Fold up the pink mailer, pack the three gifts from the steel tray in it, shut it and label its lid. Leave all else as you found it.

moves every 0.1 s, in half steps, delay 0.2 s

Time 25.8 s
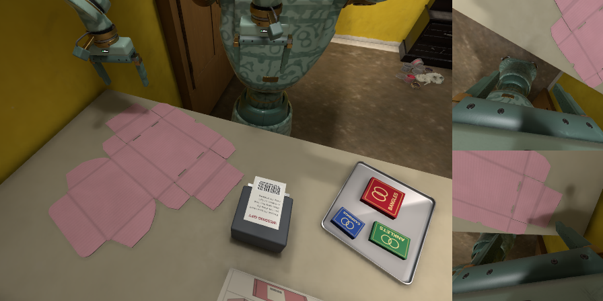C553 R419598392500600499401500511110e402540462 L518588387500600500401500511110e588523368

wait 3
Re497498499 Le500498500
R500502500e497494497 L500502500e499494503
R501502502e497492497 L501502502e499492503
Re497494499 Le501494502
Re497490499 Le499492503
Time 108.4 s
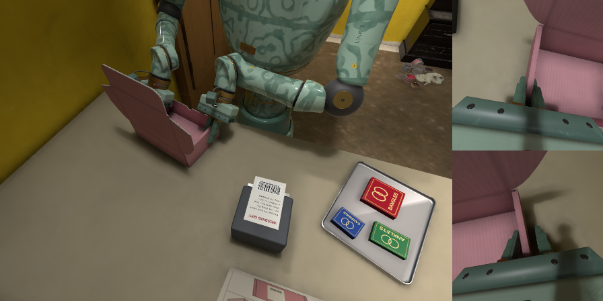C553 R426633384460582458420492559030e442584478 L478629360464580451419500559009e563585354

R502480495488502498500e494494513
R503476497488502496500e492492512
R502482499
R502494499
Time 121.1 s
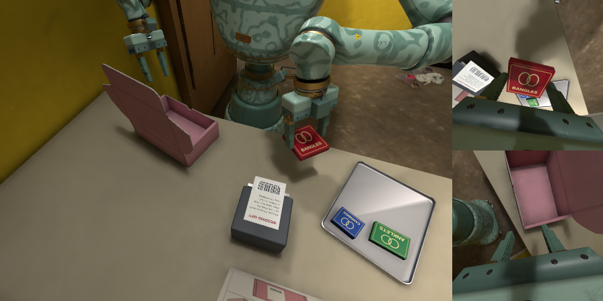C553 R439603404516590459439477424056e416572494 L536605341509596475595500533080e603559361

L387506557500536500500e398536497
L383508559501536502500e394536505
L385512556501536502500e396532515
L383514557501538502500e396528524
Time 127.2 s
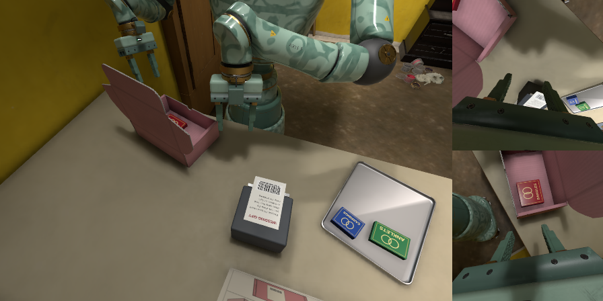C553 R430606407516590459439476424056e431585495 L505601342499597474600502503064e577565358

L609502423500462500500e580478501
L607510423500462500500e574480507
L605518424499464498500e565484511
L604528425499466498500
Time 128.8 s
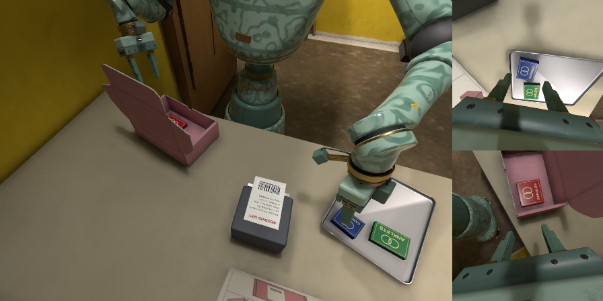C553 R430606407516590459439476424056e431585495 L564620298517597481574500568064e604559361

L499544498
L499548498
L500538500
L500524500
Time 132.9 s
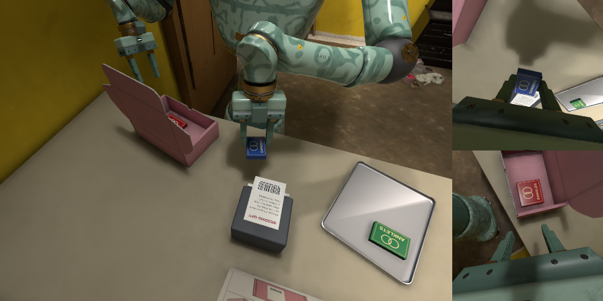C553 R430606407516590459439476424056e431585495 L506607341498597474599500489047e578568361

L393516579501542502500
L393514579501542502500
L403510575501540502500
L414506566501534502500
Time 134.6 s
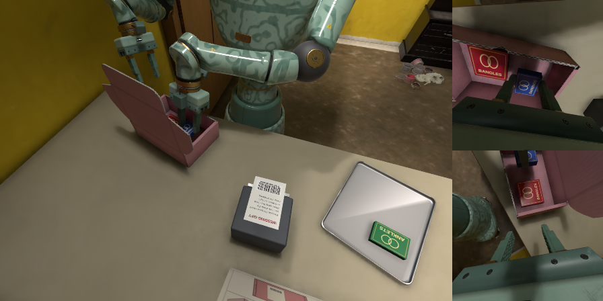C553 R430606407516590459439477424056e431585495 L464627367485597479580499440047e545574373

L502524499
L503506501501500502514
hold
hold
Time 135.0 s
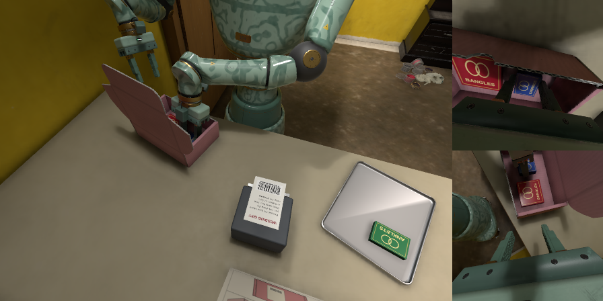C553 R430606407516590459439476424056e431585495 L463633366484597479580500440061e545575374

hold
hold
L500500500
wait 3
L500468511
L499434520
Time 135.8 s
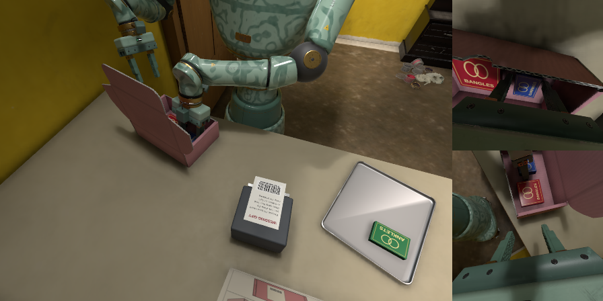C553 R430606407516590459439476424056e431585495 L464633366484597480580500440061e545575374

L500402526e492492497
L509392522500498500506
L547422488500486500500
L588462446501474502500
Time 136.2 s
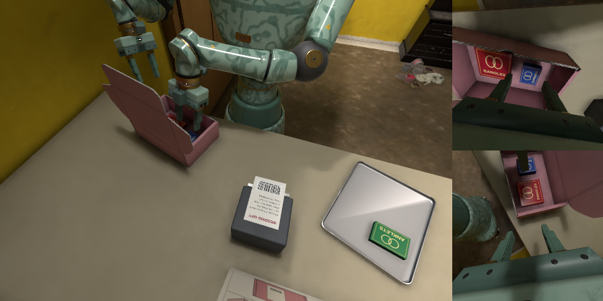C553 R430606407516590459439476424056e432584495 L464615371484596479580501440067e545573373

L610488424501468502500
L614496418503466501500e600500471
L611494417502464499500e598494476
L613490417502462499500e594484478
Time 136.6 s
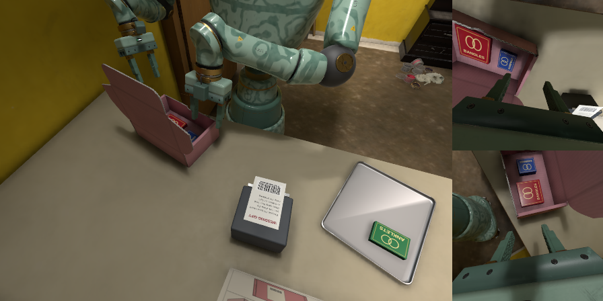C553 R430606407516590459439477424056e432585495 L485610357487596477591503459067e564573366

L615484416502458499500
L614482418499458498500
L614478418499456498500
L613478421501454497500e576464491
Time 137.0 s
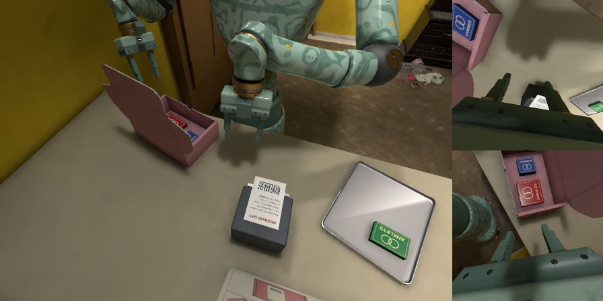C553 R430606407516590459439476424056e431585495 L510607338494597475599503488067e584568361

L613482421501454497500e568466497
L615486420499452498500e564464498
L614494423499452496500e556468501
L615502420499452496500
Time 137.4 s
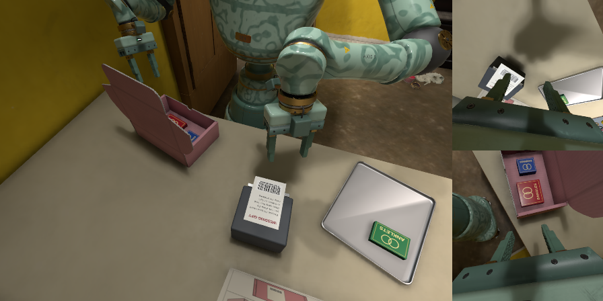C553 R430606407516590459439476424056e432585495 L535603321504597476597502524067e600560360

L611512422499452498500
L610522424499454498500
L609536427499456498500
L604546431497458499500
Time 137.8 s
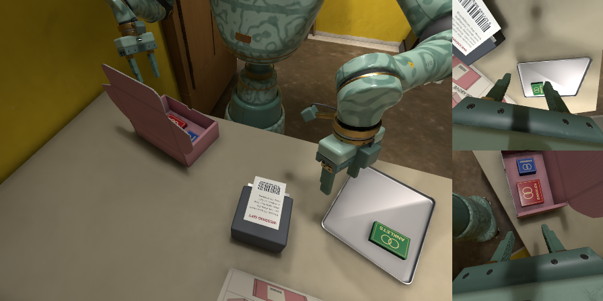C553 R430606407516590459439476424056e431585495 L560606303514597479582500557067e608555361

L595552437497462499500
L583552444499468498500
L560542457499478498500
L540530471497484499500
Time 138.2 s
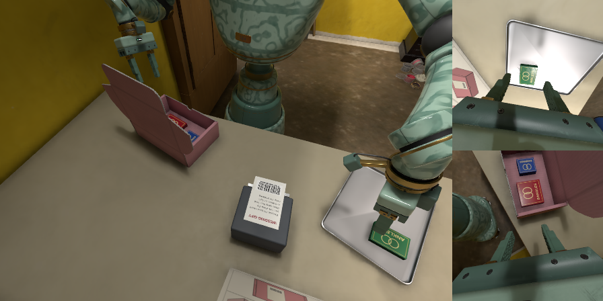C553 R430606407516590459439476424056e431585495 L581617289520597484563500578067e606556360

L520514486
hold
hold
L498500501500500500500
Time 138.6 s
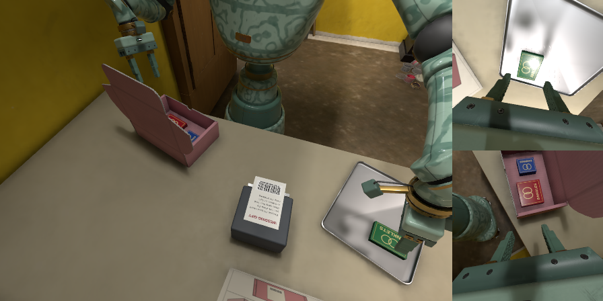C553 R430606407516590459439476424056e431585495 L587621285522597485557500582067e604556359

hold
L498508501
L499522503500502500500
L501536502
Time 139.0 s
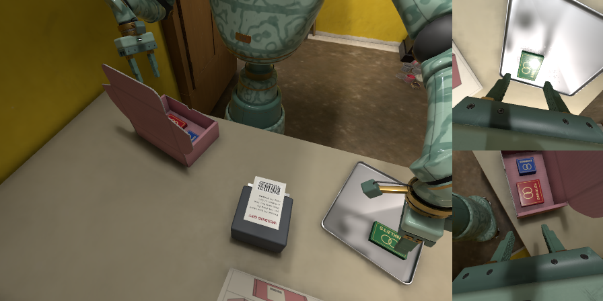C553 R430606407516590459439476424056e431585495 L586622285522597485557500582067e603557359

L501544502500502500500
L501542502
L501532502
L500516500
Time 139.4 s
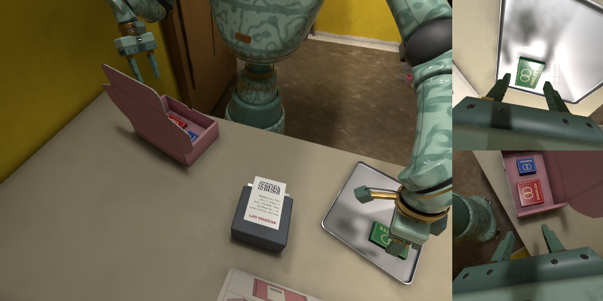C553 R430606407516590459439476424056e431585495 L586630286521597485558500582067e601559359

L500506500
hold
hold
L501498502500500500497
L501498502500500500496
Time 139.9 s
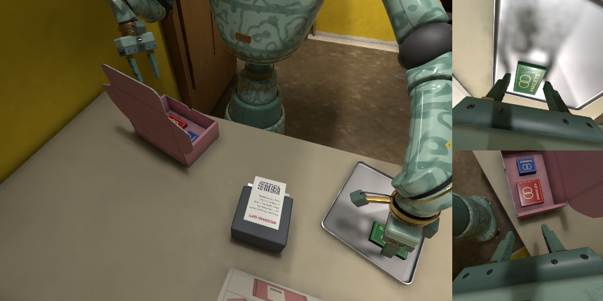C553 R430606407516590459439476424056e431585495 L586633286521597485558500582067e599560359

L500500500500500500497
L500500500
L500498500500500500497
hold
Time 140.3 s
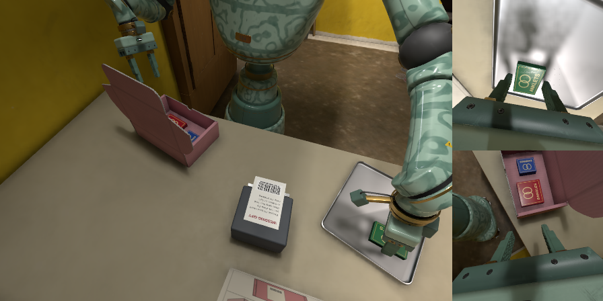C553 R430606407516590459439476424056e431585495 L586633286521597485558500582061e599560359

L500500500500500500497
hold
L501500502500500500497
L501498502
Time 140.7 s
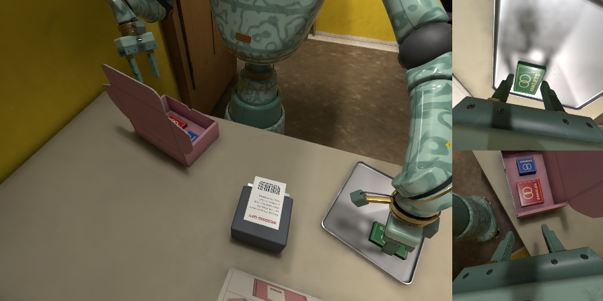C553 R430606407516590459439476424056e431585495 L586634286521597485558500582055e598560359

L500498500498500501497
hold
L501500502500500500500
hold
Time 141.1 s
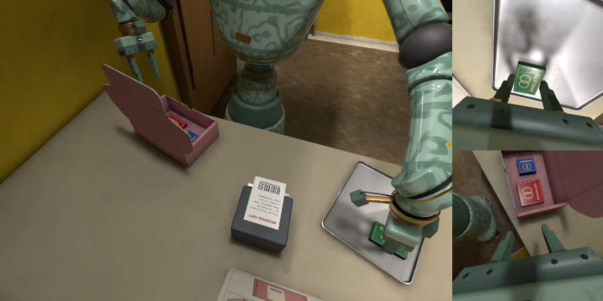C553 R430606407516590459439476424056e431585495 L586633286521597485558500582051e599560360

hold
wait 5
L500476500
L496450501500502500500
L484426513500506500500
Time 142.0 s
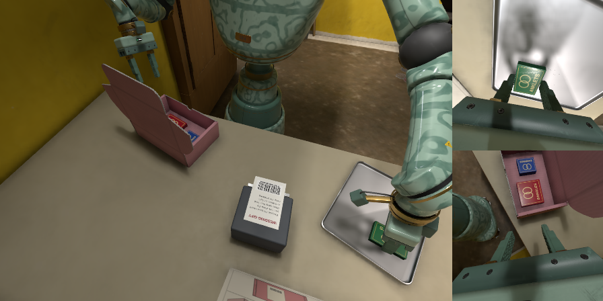C553 R430606407516590459439477424056e431585495 L586632286521597485558500582051e600560360

L463414527500510500500
L433424548500518500500
L409444564502526499500
L398458573502530499500
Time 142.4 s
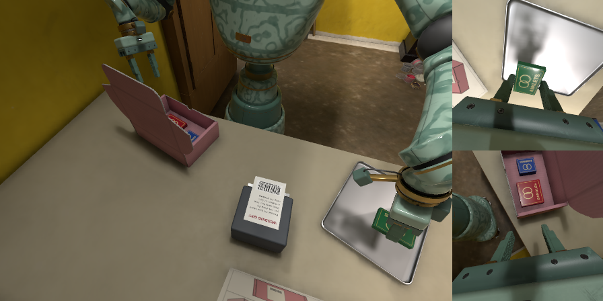C553 R430606407516590459439476424056e431585495 L578615292520596482564501577051e608556361

L393466577502532499500
L393472577502532499500
L393478577503532501500e464522495
L391484577503534501500
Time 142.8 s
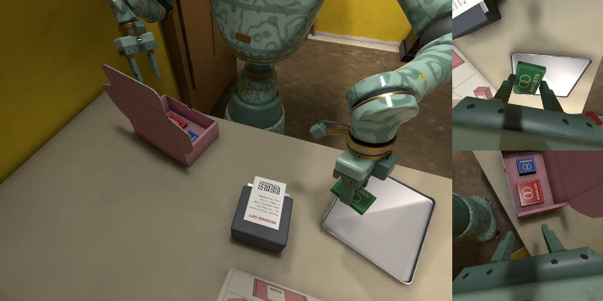C553 R430606407516590459439477424056e431585495 L555607308516596478580500560051e606557361

L389488578502534499500
L389492578500534500500
L389498578501536502500
L391502577503536501500e423530500
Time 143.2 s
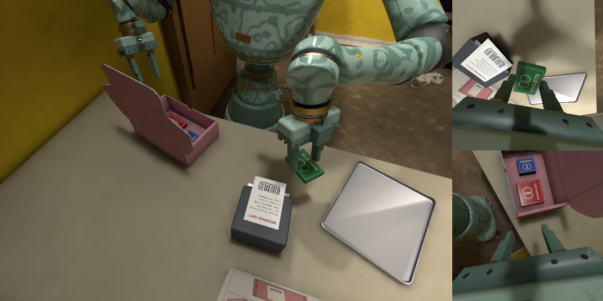C553 R430606407516590459439477424056e431585495 L532604325510596475593500537051e595562359

L390504580500536500500e416530505
L390508580500538500500e414528510
L393510577500538500500e412526517
L391514577501538502500e409526525
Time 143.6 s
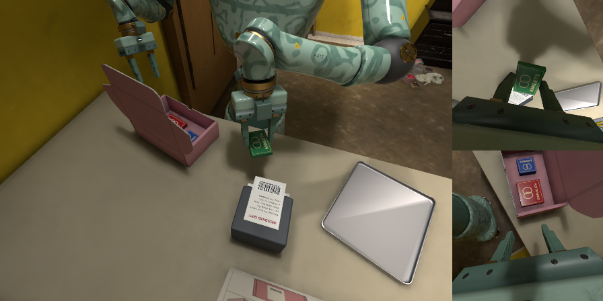C553 R430606407516590459439477424056e431585495 L507605342503596474599500510051e577568360

L392514579501538502500e409522532
L392516579502538499500
L392516579501540502500
L393514577501540502500
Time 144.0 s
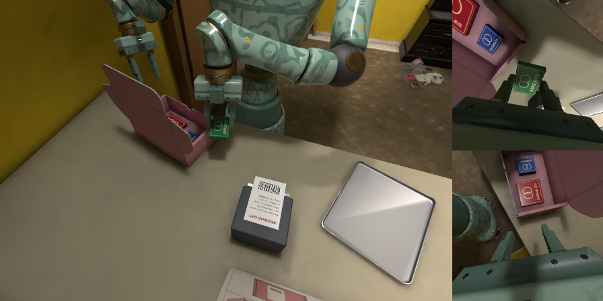C553 R430606407516590459439476424056e431585495 L483608359496597474598499481051e556572366

L394512574501540502500
L399508570501538502500
L409504564501534502500
L431502549501526502500
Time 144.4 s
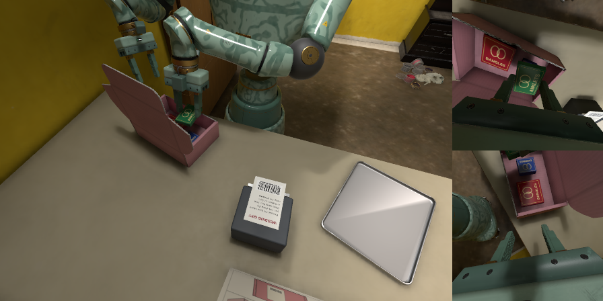C553 R430606407516590459439477424056e431585495 L460611375488597477588499453051e537571375

L453502534501518502500
L476502516501510502500
hold
hold
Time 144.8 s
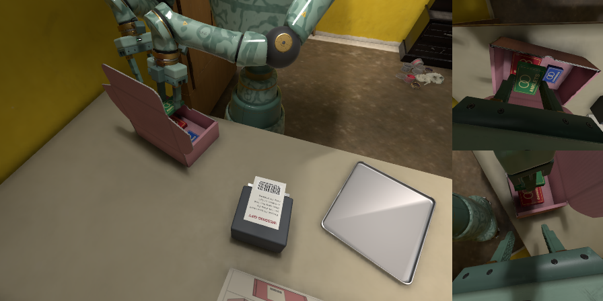C553 R430606407516590459439476424056e431585495 L449611384485597479580499440051e528568380

hold
hold
hold
L493520494
L486544486500502500500
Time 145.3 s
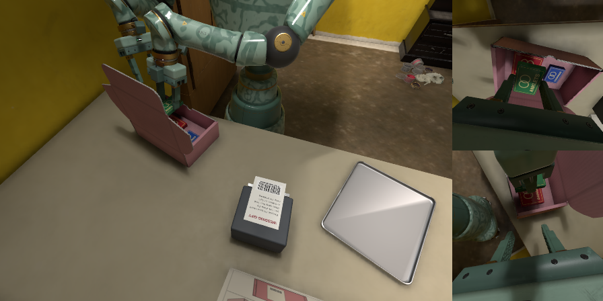C553 R430606407516590459439476424056e431585495 L449611383484597479580500440051e528568379

L485564484
L489570487501502502500
L493556494
L499540498
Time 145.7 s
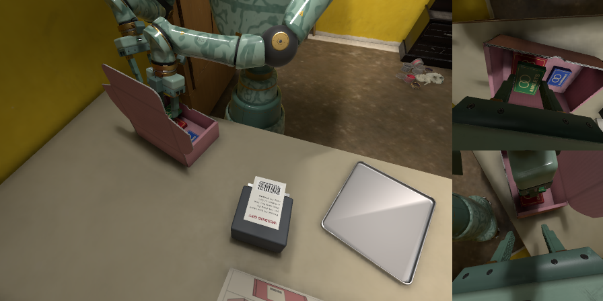C553 R430606407516590459439477424056e431585495 L446622381485597479580500440051e527568382

L503520501
L503506501500500500514
hold
hold
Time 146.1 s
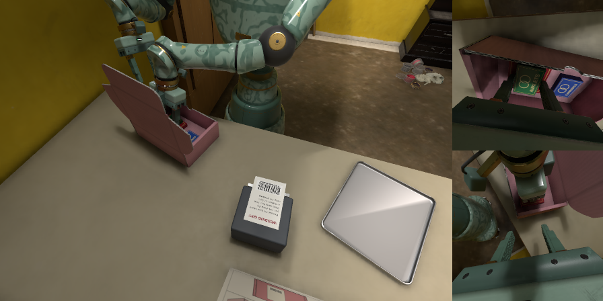C553 R430606407516590459439476424056e431585495 L445629380484596479579500439054e527569383

L500498500
hold
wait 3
L510468503
L519434505500500500465
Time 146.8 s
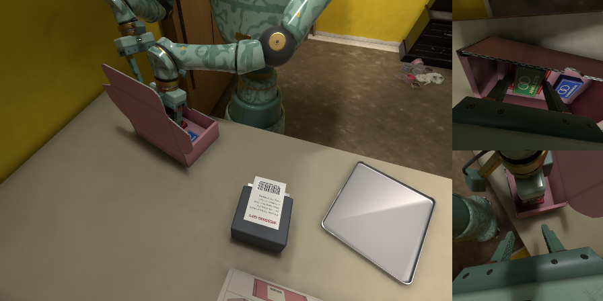C553 R430606407516590459439476424056e431585495 L446630380484597480579500439065e527569383

L530408505
L542396498501500502500
L561416469510498515500
L582444442521494526500
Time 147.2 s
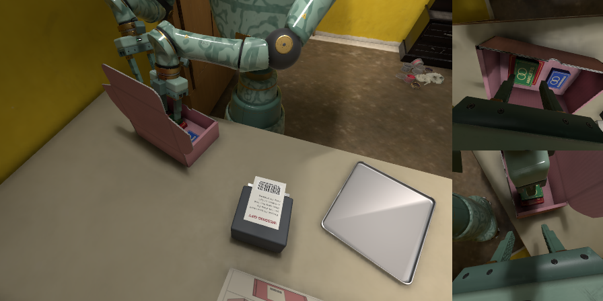C553 R430606407516590459439476424056e431585495 L450614381483596480579501439030e532569377

L605462444537484524500e637522448
L615470463549472515500
L606476480557458503500
R498496501499500498488 L591478486562448493500
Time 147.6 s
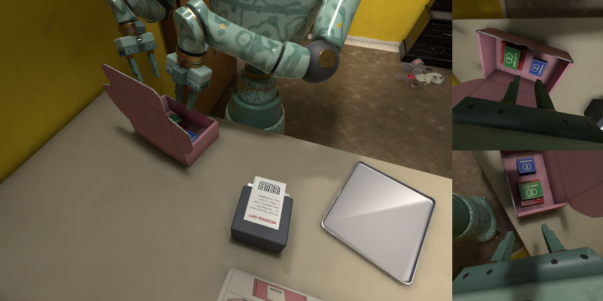C553 R430606407516590459439477424056e431585495 L470602371469595497582526449030e559573366

R494476490499500492500 L567482478565438485500
R489452478499498481500 L543484466566430482500
R486420469495496470500 L519484450562424482500
R482396464490496463500e443456458 L500484434554424485500e507482486
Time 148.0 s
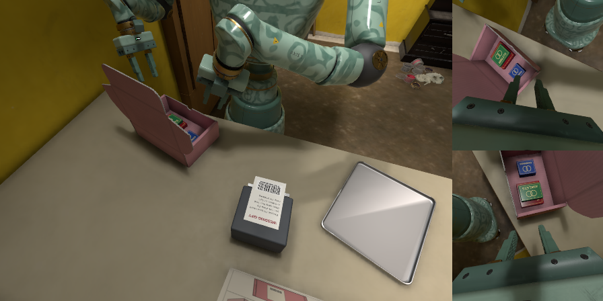C553 R429602406520589459438479424044e427582492 L487598366468591527594533501030e574568360

R478394455491494461500e448454445 L484486420545428489500e492488490
R474406446493492460500e455452434 L474488411538430492500
R475438448496492467500e471462438 L472490423528444495500
R479466457498494477500e486474448 L477494442520460496500
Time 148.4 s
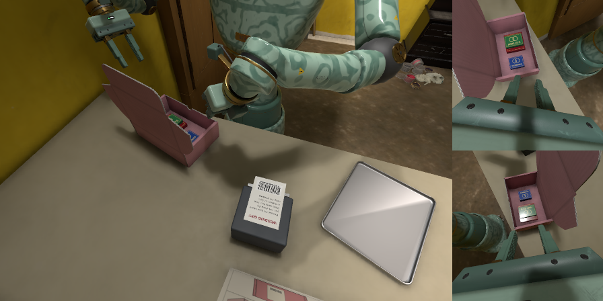C553 R425581397545577455437492423044e415572481 L486595350457581541579511561030e574564357

R489486477500498489500 L488496470508478499500
R497496493 L496498491
hold
hold
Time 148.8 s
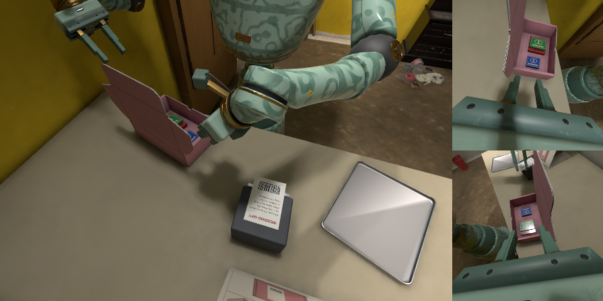C553 R421575389558569457439501420044e413568473 L482594340449577539561500580030e571563356

L498512516492500490520
L497526531482500477500
L496542549473500463500
L492556561466498451504
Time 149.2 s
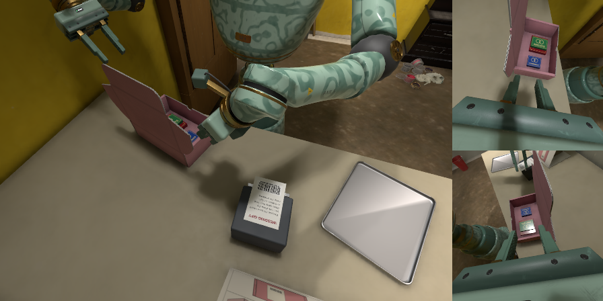C553 R421575389557569456439500421044e413568473 L481596342453581535560500580050e570563356

L486562557462498446500
L480562547460500447500
L479550534465500456500
L483536522474500467500
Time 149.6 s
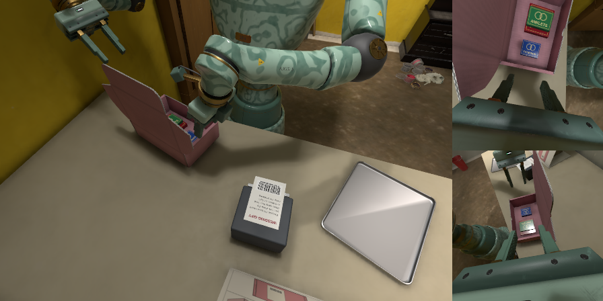C553 R421575389557569456439500421044e413568473 L479609354486598511560500580054e556561357

L491526510487500484500
L497520503
L500516500500500500500
L501514502
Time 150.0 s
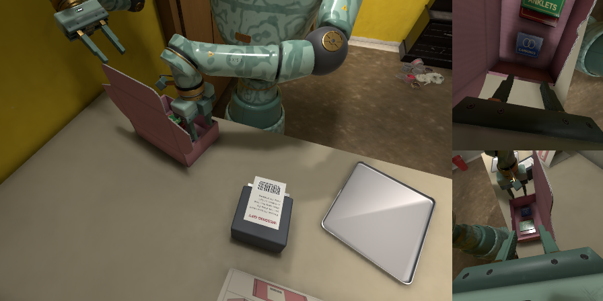C553 R421575389557569456439500421044e413568473 L476617358506600495560500580054e546561361

L501508502
hold
hold
L503512501
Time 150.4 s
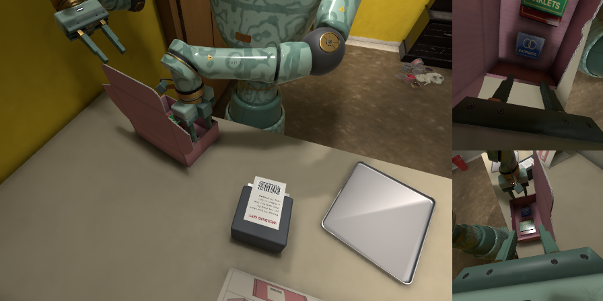C553 R421575389557569456439500421044e413568473 L475618358506600495560500580054e545561361

L503516501
L503522501
L503524501
hold
hold
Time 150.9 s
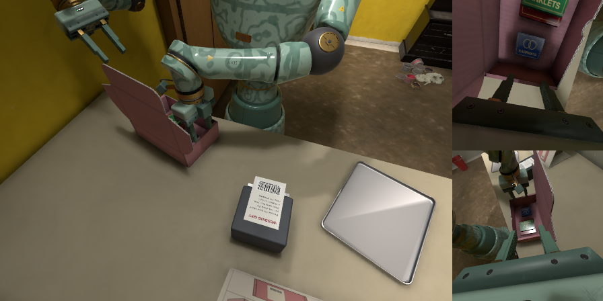C553 R421574389557569456439500421044e413568473 L475618358506600495560501580054e545562362

hold
hold
L506502498503500501496
L509478496506500504500
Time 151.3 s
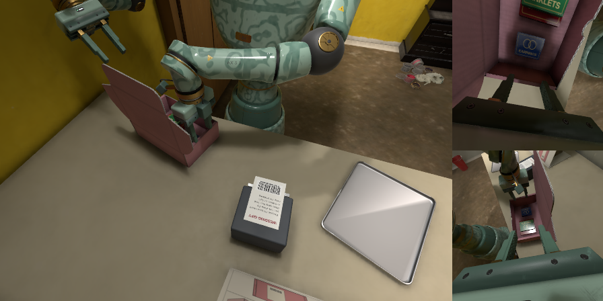C553 R421575389557569456439500421044e413568473 L475618358506600495560501580054e545562362

L516452487518500523500e558502477
L524436478530500542480
L524434463537500550500
L517436450538500552500
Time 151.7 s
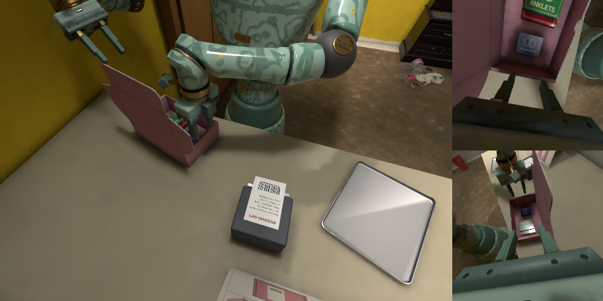C553 R421575389557569456439500421044e413568473 L478610355490599507560500580030e556562357

L510442444537500550500
L507448448533500545500
L505460459524500534500
L504474473515498522500
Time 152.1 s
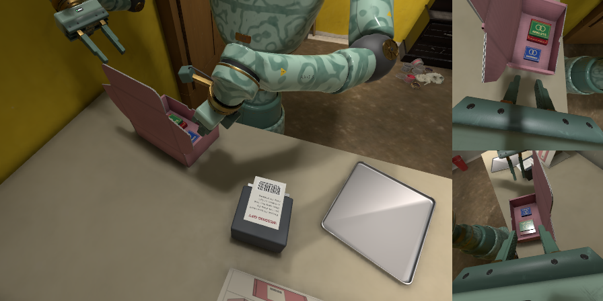C553 R421575389557569456439500421044e413568473 L481598344457584532560500580030e571563356

L501486487507498512500
L501496497501500504500
hold
hold
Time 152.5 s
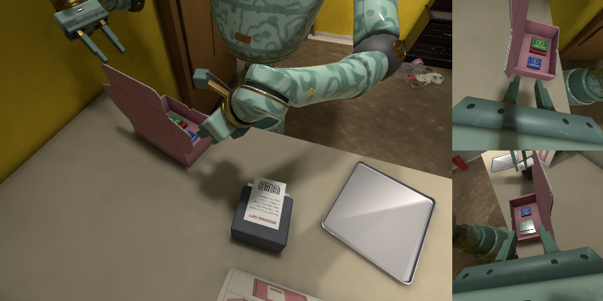C553 R421575389557569456439500421044e413568473 L482594340448577538560500580030e572563356

R493496488499500498500 L497498486
R485492472497498497500 L490498469
R476490451496498495500 L476500449
R474492435495498493500 L461500438
R499514427496498495500 L444498445503498503500
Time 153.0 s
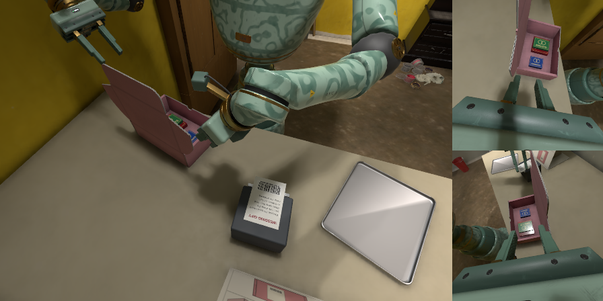C553 R419574384559568456440500420044e413565467 L480595335448577538560500580030e566560355

R532540427e543512434 L435498461504498505500
R551554439497500499500 L442500490503500507500
R555556455 L456500515503500507500
R546544469 L476500516
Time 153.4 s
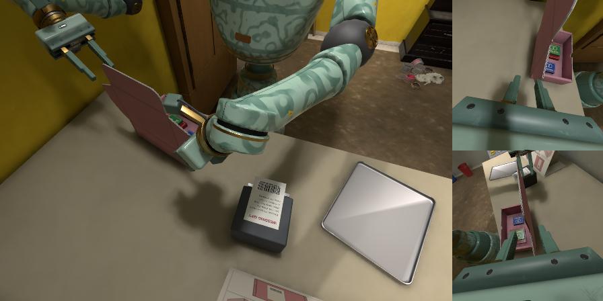C553 R420579369562564455441501419044e420566453 L468594325447574540560499580030e548552354

R534530478 L491498506501498502500
R517518489 L500498500
hold
hold
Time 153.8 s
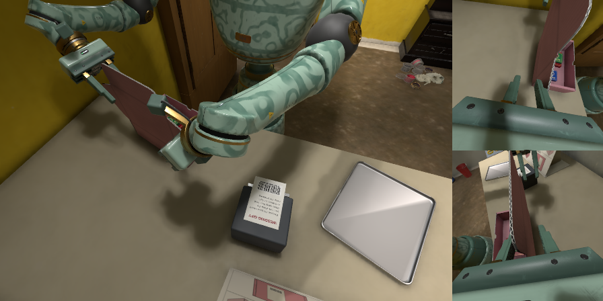C553 R429588362562564455441500419044e426570450 L464595327444572541559500581030e546553355

R501498502500500500460
R500498500500500500460
R500498500500500500474
hold
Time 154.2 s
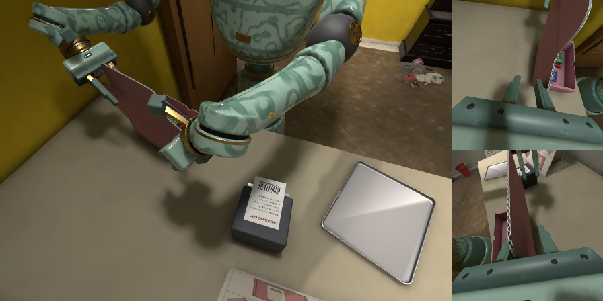C553 R429588362562564455441500419011e426570450 L464595327444572541559500581030e547553355

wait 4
R501498502
hold
hold
R501498502 L506498509501500504516
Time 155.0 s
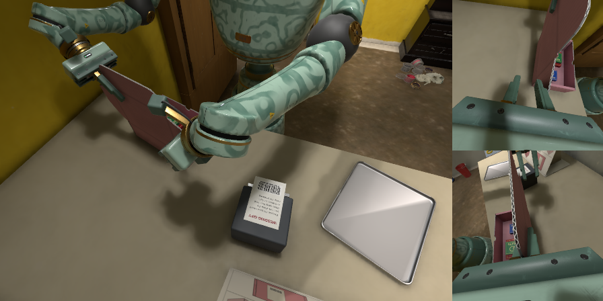C553 R429588362562564455441500419002e426570450 L464595327444572541559500581030e547553355

L510498520505500507500
L513498533508500510500
L509498546510502513500
L498498555510502515500
